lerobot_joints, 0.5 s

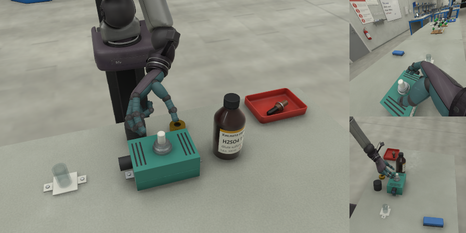R joints -11 25 7 127 67 -46 30, 547 23 130, 73 18 -66, 25 -97 2, 75, tips 15 2 125, 24 91 125, 6 93 125, -10 40 63, -22 40 57. Torso joints 633. Camera 1085 -68 587, -76 19 -63, 26 96 -3
{"j1.pos": -11.3, "j2.pos": 25.4, "j3.pos": 6.7, "j4.pos": 127.3, "j5.pos": 67.0, "j6.pos": -46.2, "j7.pos": 30.3, "grip.pos": 78, "thumb_x.pos": 14.9, "thumb_y.pos": 2.0, "thumb_z.pos": 124.5, "index_x.pos": 23.7, "index_y.pos": 91.0, "index_z.pos": 125.4, "middle_x.pos": 6.3, "middle_y.pos": 92.7, "middle_z.pos": 125.1, "ring_x.pos": -9.8, "ring_y.pos": 40.0, "ring_z.pos": 63.3, "little_x.pos": -21.7, "little_y.pos": 39.8, "little_z.pos": 57.0, "t1.pos": 633.5}

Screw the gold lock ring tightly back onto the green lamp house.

{"j1.pos": -15.1, "j2.pos": 21.0, "j3.pos": 10.4, "j4.pos": 127.2, "j5.pos": 96.4, "j6.pos": -40.7, "j7.pos": -21.5, "grip.pos": 78, "thumb_x.pos": 15.0, "thumb_y.pos": 1.9, "thumb_z.pos": 124.5, "index_x.pos": 23.9, "index_y.pos": 91.4, "index_z.pos": 125.8, "middle_x.pos": 6.3, "middle_y.pos": 91.6, "middle_z.pos": 125.2, "ring_x.pos": -9.9, "ring_y.pos": 40.1, "ring_z.pos": 65.5, "little_x.pos": -20.9, "little_y.pos": 38.9, "little_z.pos": 58.5, "t1.pos": 633.4}
